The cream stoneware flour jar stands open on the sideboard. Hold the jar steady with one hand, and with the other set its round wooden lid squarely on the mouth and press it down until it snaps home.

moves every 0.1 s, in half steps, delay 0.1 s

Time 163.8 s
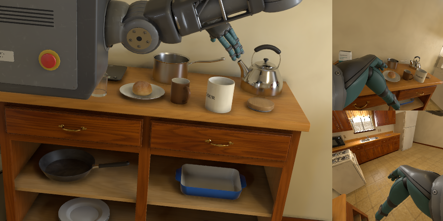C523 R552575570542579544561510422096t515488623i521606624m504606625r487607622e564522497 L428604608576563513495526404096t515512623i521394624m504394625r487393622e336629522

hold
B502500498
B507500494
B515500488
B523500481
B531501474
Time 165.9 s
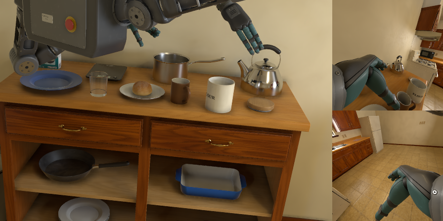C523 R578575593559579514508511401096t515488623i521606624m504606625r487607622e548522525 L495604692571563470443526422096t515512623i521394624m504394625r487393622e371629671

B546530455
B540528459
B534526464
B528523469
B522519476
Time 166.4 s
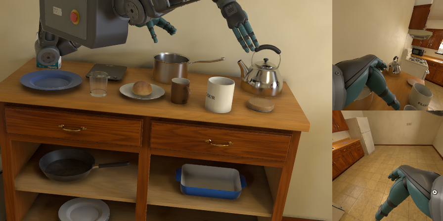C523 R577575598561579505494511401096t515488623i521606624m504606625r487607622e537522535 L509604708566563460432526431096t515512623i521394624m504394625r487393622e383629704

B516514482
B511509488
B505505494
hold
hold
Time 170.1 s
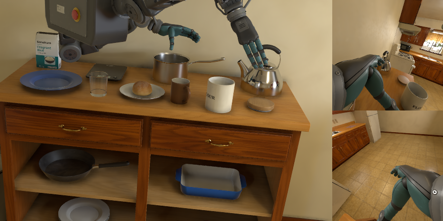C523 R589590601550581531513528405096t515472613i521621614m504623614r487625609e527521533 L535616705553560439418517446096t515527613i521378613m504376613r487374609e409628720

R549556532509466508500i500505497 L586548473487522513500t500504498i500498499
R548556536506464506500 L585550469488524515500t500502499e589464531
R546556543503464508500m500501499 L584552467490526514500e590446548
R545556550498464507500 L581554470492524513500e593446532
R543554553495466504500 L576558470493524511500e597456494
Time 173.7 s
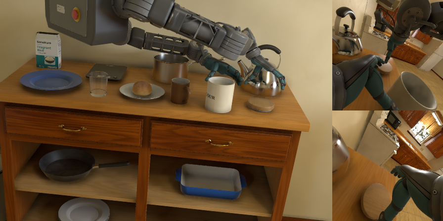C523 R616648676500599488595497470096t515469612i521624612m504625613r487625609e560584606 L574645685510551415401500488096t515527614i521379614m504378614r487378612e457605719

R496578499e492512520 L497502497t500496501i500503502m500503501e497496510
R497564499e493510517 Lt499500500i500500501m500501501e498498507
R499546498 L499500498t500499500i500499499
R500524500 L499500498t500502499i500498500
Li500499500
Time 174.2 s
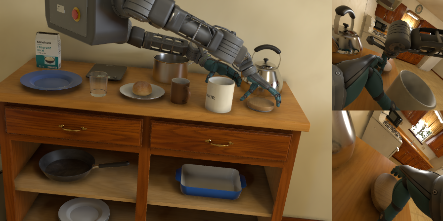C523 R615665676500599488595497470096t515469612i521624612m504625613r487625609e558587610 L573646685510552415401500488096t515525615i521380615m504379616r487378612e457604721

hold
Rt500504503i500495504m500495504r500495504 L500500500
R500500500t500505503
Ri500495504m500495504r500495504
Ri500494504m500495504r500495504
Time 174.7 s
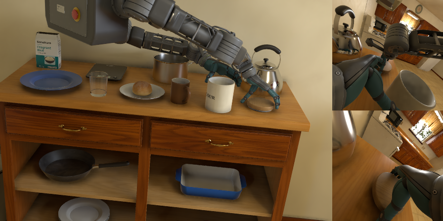C523 R615665676500599488595497470096t515473614i521619616m504620617r487620613e557587610 L573646684510551415401500488096t515527614i521379615m504379616r487378612e457604721

Rt500501501i500494504m500495504r500495504
Rt500502501i500496502m500495503r500494504
Rt500503502i500501499m500494503r500494504
Rt500504502m500494503r500493503
Rt500504503m500495503r500493503
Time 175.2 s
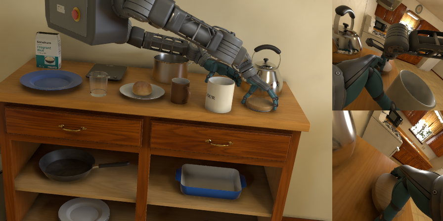C523 R615665676500599488595497470096t515478617i521616618m504611622r487611620e557587610 L573646684510551415401500488096t515527614i521379615m504379616r487378612e457604721

Rt500504503m500496503r500494502
Rt500504502m500495502r500496501
Rt500502500i500499501m500499500r500501500
Rt500505501i500497501m500498499
Rt500508502i500495502m500497500
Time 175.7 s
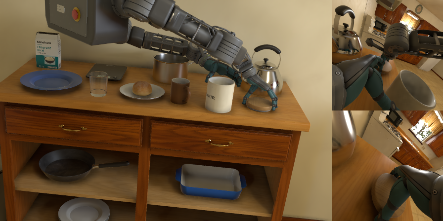C523 R615665676500599488595497470096t515481619i521616618m504609624r487608621e558587610 L573646684510551415401500488096t515527614i521379615m504379616r487378612e457604721

Ri500495502m500496501r500499500
Rt500506502i500496502m500494501r500498501
Rt500505502m500492502r500497501
hold
Ri500497501
R501498497t499505501 L499502496
R501484497m501492501r501497501 L493508479e494502506
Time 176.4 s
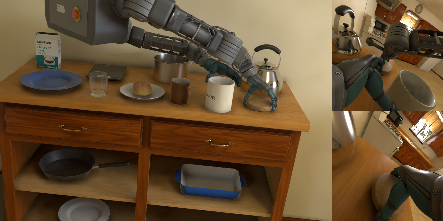C523 R615665676499599488596497471096t515485621i521612619m504610624r487608621e558587610 L573646684510551415401500488096t515527614i521379615m504379616r487378612e457604721

R500462500500496500500 L486516458e489506510
R501436502500492500500 L479524438e482516504
R502418499500492500500 L474530424t500497502i500506504m500504503r500505504
R499404498500492500500t497503500r501497501 L476526430t500495503
R497398499498490501500 L483518449i500506504m500505504r500506504
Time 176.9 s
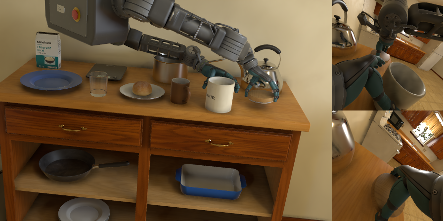C523 R615650676500599488597497475096t516486621i521611620m504609624r487607622e562580603 L569651670510552415401500488096t515525615i521382617m504381618r487381615e452608720

R494396500498488501500 L492508475i500506504m500505504r500506504
R482402498500488500500 L495504491i500501501m500505504r500506503
R451430487500490500500 Lt500504498m500506503r500506503
R421460480500490500500 Lm500506503r500506503
R404484478499490503500 Li500501500m500506503r500505502
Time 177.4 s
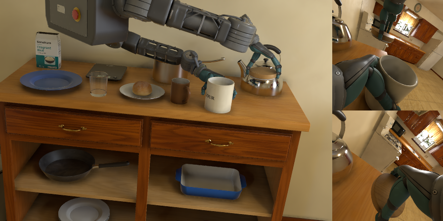C523 R609627675502599488599496485096t515485620i521611620m504608624r487607622e564572593 L567653666511551415401500488096t515524616i521385619m504389623r488390620e451610720

R399500477499490503500 L499502498m500505502r500505501
R397508478499490503500 Lm500506500r500505500
R397510478501490502500 Lt500496502i500504502m500501500r500501500
R404508480500490500500 Lt500492503i500506502m500502500
R418510481498492501500 Lt501490504i500507503m500503501
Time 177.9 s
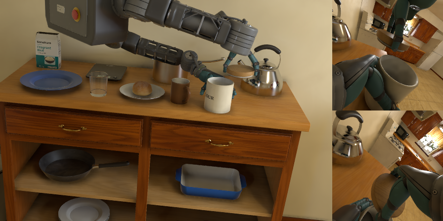C523 R582627669503599488600497495096t515485620i521611620m504608624r487607622e563573585 L567653665510552415401500488096t515524617i521388620m504393625r488396621e452610720

R439512487499494503500 Lt501498501i500503501
R461514492501496502500 Lt501500500i500502501m500505501r500502500
R481510494 Lt501500500m500505501
R492506496498498501500 Lt501499501i500502502
Li500502501r500502500
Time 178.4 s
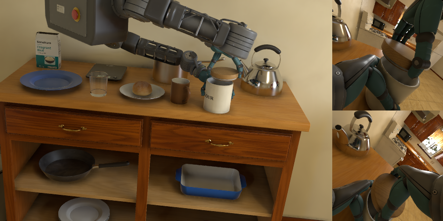C523 R570630666503599488600497499096t515485620i521611620m504608624r487607622e563575583 L567653666510551415401500488096t514519618i521392622m504396626r488397621e451610720

Li500503501
Lt502499500
Li500501500m499503500
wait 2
R490506495503500490500
R482512489503500484500r501496501e502496499
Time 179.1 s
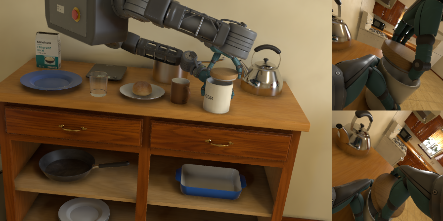C523 R570630666503599488600496499096t515485620i521611620m504608624r487607622e563575583 L567653666510551415401500488096t515519618i521394623m504397626r488399621e451610720

R483516489502500489500e503488503 Lm500502500
R494514496e504488505 Lt500499501
R497510499e502492506 Li500501501
R494508500e503492508
R492504501e503492508 Lm500503500
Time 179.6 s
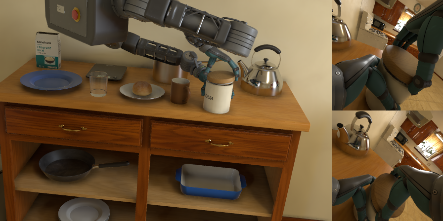C523 R567634665510599490599490499096t515485620i521611620m504608624r488606622e564573584 L567653666510551415401500488096t515519619i521394623m504397626r488399621e451610720

R492504501e503492508
R497506499498500507500e503488503
R504508499498500513500e503486497
R506510498499500517500
R506508498501500515500
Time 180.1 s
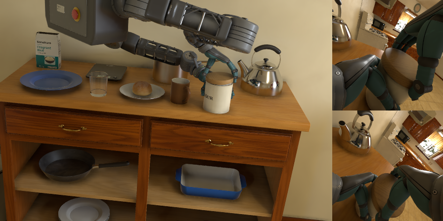C523 R566635665504599489600496499096t515485620i521611620m504608624r488606622e564570584 L567653666511551415401500488096t514519619i521394623m504397626r488399621e451610720

R506506498501500510500
R506504500
hold
Rt499504501
hold
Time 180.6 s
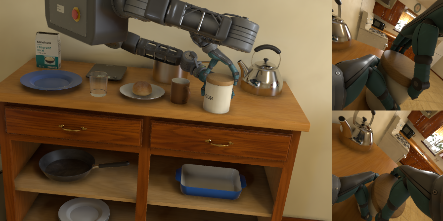C523 R567636665498599490600502499096t515484620i521610620m504607624r488606622e564570583 L567653666510551415401500488096t514519619i521394623m504397626r488399621e451610720

hold
R499504498t499512503i499494502m500492501r501496501
R499506498t499524505i499488504m500488502r501494502
R497512499t500527505i499487504m500487502r501493502
R497518499m500486502 Li500503501m499503501
R497524497
R495528497t501531504i500487504m500489501r501496501
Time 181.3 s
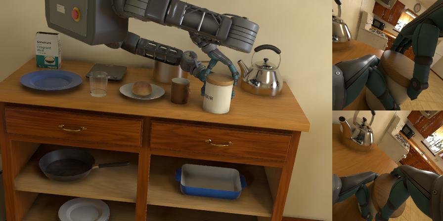C523 R567637665499599490600501499096t515485621i521609621m504607625r487606622e564570583 L567653666510551415401500488096t514519619i521394624m504397626r488399621e451610720

R495534497
R492538496
R490538497
hold
hold
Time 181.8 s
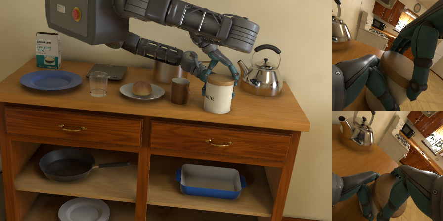C523 R567637666498600491600502499096t512488621i521611620m502609624r486609621e564571583 L567653665511551415401500488096t514519619i521394624m504397626r488399621e451610719

R494524496t503522504i500489504m502490502r502494501
R498510494t503517503i500491503m502491502r502495501
R501502496t503513503i500492503m501491502r502496501
R503496497t502505500i499496501m501493501r501498501 Lt502498501i500503501m500504500
R504496499t500504500m500493501 Lt502497501i500504501
R503496501t498504500 Lt502496501i500506502m500506500r500502501
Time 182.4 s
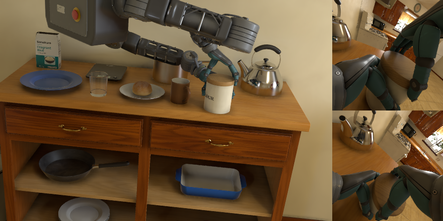C523 R567637665497599490600503500096t516488622i522613619m504610624r487609621e564570583 L567653666510551415401500488096t515518619i521394624m504397626r488399621e452610720

Rt497504501r501497501 Lt501495501i500506502m500507500
hold
hold
R503500501499500498500i500498501m500496501r501498500 Li500506502
R502504499t498504501i500499501m500497501r501499500 Lt500497501i500505501m500505500
Rt500501500i500499500m500499500r500499500 Lt500499500i500502500m500502500
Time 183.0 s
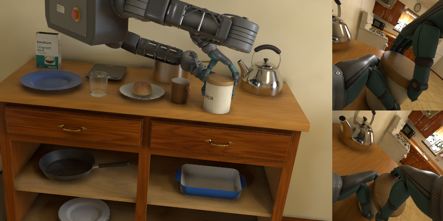C523 R567637665498599490600502500096t514486621i522612620m504609625r487608621e564570583 L567653666510551415401500488096t515517619i520395624m504397626r488400622e452610720

R504504499t500499499i500501499m500501499r500501500 Lt499501500i500499499m500499500r500499500
Rt500497498i500503498m500503498r500503498 Lt502503499i500496498m500497500r500497500
Rt499496498i500505497m500504497r500505498 Lt500505498i500494497m500495499r500494500
Ri500501499r500504498 Lt501506496i500491495m500487493r500485494
Ri500496502m500502499 Lt500507495
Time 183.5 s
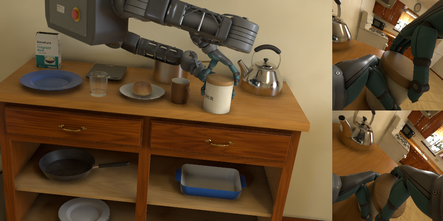C523 R567637665498599489600502499096t514481619i522615617m504613622r487613619e564570583 L567653665510551415401500488096t515523617i521389620m504390624r488392621e452610720

Rt501500500i500495503 Lt498505497i500495498
R498496501t501498499i500503499m500509494r500509493 L501500504t499506497i500492495m500492495r500490493
R498480501t503492496i500508496m500509493r501510493 L506494517t500504498
R498462501t502491495i499509495r501508494 L512486536
R494440500t500494496 L520478559
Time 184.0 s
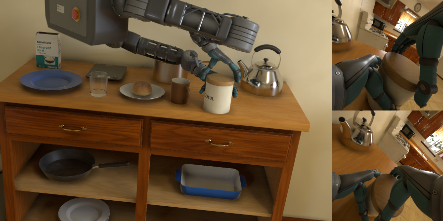C523 R567633665498599490600502500096t516474616i521619616m503622615r487622612e564569583 L568652669510551415401500488096t515530613i521379614m504377615r488377611e452609720

R485424499 L525474574
R475420500t499499499i500501499 L528470577e526466514
R468428500 L527472573e529458518
R468444500 L521478561e527460516
R475460500i500501500e504476513 L515486544e520468510
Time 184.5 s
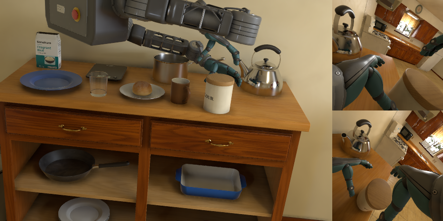C523 R560614665499599490600501499096t515472613i521622614m503623615r487623611e565563584 L574645688510551415401500488096t515529613i521378614m504377615r488377611e458600724

R483482499e503482509 L507492521
hold
hold
R500500500
hold
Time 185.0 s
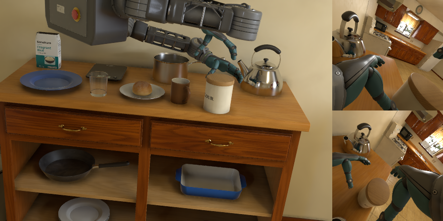C523 R558612665498599490600502500096t515472613i521623614m503623615r487623611e566561585 L575644690510551415401500488096t515529613i521378614m504377615r488377611e460598725

hold
hold
hold
hold
hold
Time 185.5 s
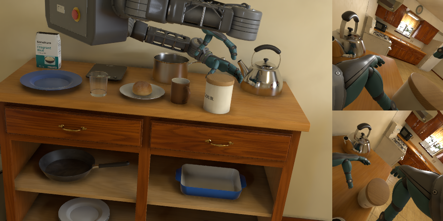C523 R558612665498599490600502500096t515472613i521623614m503623615r487623611e566561585 L575644690510551415401500488096t515529613i521378614m504377615r488377611e460598725

hold
hold
hold
hold
hold
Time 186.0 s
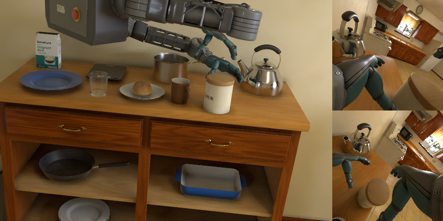C523 R558612665498599490600502500096t515472613i521623614m503623615r487623611e566561585 L575644690510551415401500488096t515529613i521378614m504377615r488377611e460598725

done
